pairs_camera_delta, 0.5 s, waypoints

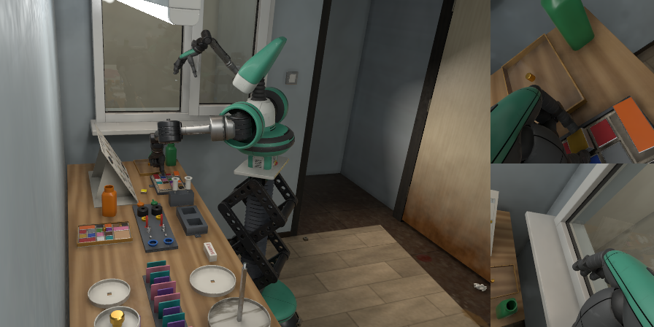R -314 -471 2268, -8 93 36, -94 -20 29, 96, tips 15 -12 123, 21 106 124, 4 106 125, -12 107 121, -28 104 102. L -436 43 2260, 9 97 21, 35 17 -92, 15, tips 17 -24 125, 16 -62 125, 7 -45 63, -10 -43 56, -22 -42 51. Base. Camera 933, 9 -93 -36

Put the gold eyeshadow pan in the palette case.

R: position x=+0 y=+0 z=+0 rotation rx=+0.0 ry=-0.5 rz=-0.1 thumb thumb_x=+0 thumb_y=+0 thumb_z=+0 ring ring_x=+0 ring_y=+0 ring_z=+0 little little_x=+0 little_y=+0 little_z=+0 | L: position x=+0 y=+2 z=+0 rotation rx=+0.0 ry=-0.1 rz=+0.0 grip=-14 thumb thumb_x=+1 thumb_y=-12 thumb_z=-2 index index_x=+1 index_y=+11 index_z=-3 middle middle_x=+0 middle_y=+0 middle_z=+0 ring ring_x=+0 ring_y=+0 ring_z=+0 little little_x=+1 little_y=+1 little_z=+2 | base forward=+0 left=+0 turn_left=+0.0
